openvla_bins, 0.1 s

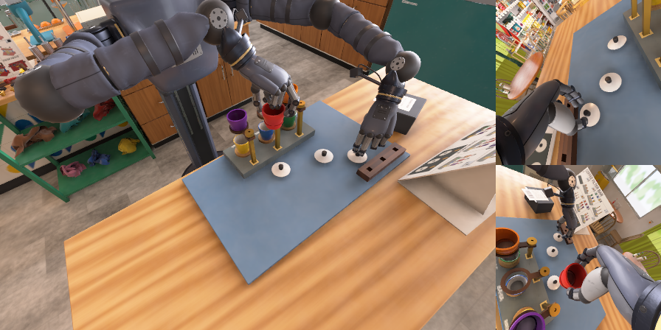R 63 -139 554, 10 62 78, 96 15 -25, 52, tips 15 14 124, 24 80 125, 6 80 125, -10 43 56, -22 42 51. L 338 -58 675, 10 62 78, 53 -70 48, 28, tips 15 -25 124, 24 -68 125, 6 -68 125, -10 -40 66, -21 -39 59. Base. Camera 589, -10 -62 -78

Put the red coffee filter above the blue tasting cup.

125 115 140 126 125 126 98 128 128 128 128 128 128 128 128 128 128 128 128 128 128 128 128 128 128 128 128 128 74 128 128 128 128 128 128 128 128 128 128 128 128 128 128 128 128 128 128
